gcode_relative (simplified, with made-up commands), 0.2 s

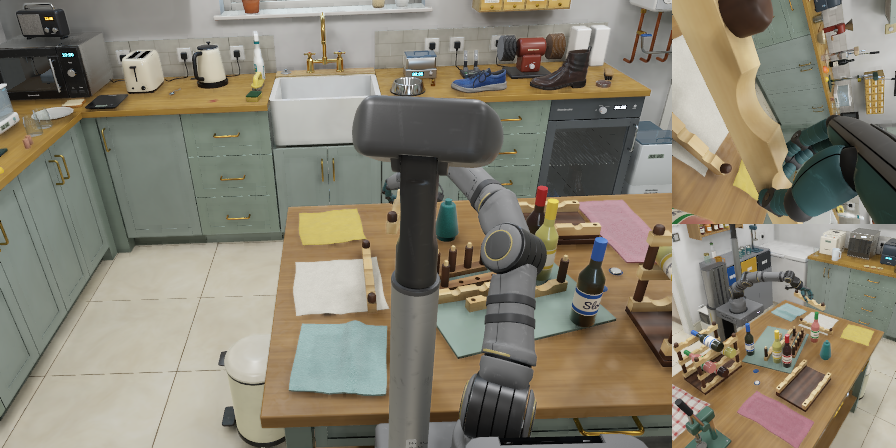R 656 95 265, 48 -13 -87, 25 97 0, 18, tips 13 24 104, 20 55 106, 5 55 105. Base. Camera -539 232 908, 86 2 -51, 0 -100 -4

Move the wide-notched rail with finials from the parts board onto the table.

G91 G1 X11.3 Y7.5 Z-24.7 A-0.3 B-0.2 C3.3 S3.8
